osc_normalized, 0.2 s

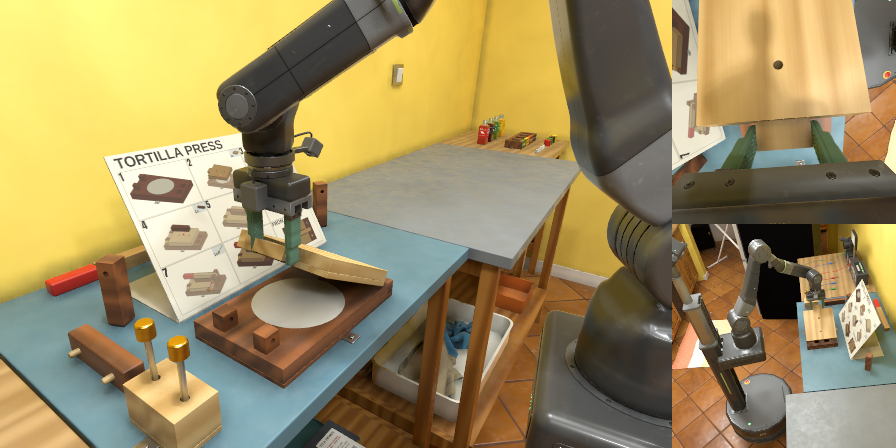R 555 76 152, 0 -2 -100, -99 13 0, 60. Base. Camera 202 556 429, 43 -83 -37, -88 -47 2

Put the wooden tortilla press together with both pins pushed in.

[0.017, 0.108, -0.245, 0.000, 0.000, 0.000, 0.09, 0.000, 0.000, 0.000]
